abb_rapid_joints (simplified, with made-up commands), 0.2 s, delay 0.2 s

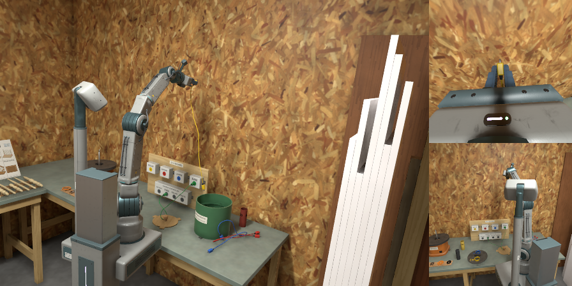R joints -41 0 -42 55 -19 46 32, 578 -54 844, 96 -24 -16, -28 -92 -26, 14. Torso joints 480. Base. Camera -1053 -821 892, 91 34 -22, 37 -93 8
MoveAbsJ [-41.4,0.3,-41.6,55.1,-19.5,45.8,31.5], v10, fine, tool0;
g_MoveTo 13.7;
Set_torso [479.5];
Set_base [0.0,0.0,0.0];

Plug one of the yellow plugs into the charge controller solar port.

MoveAbsJ [-45.5,2.4,-35.1,59.8,-17.6,45.1,32.9], v400, fine, tool0;
g_MoveTo 0.4;
